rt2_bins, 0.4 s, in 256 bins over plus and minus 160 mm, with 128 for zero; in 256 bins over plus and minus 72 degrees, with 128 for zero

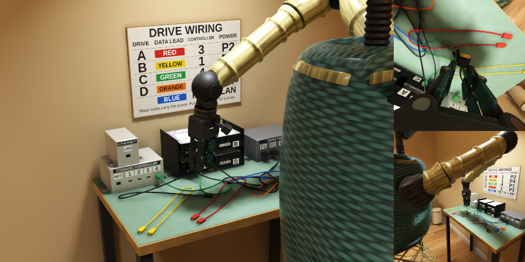R 611 22 114, 13 4 -99, -23 97 1, 23. Base. Camera -493 692 619, 82 -49 -30, -52 -85 -3

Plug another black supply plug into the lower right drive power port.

0 137 106 132 128 128 70 225 128 128 128
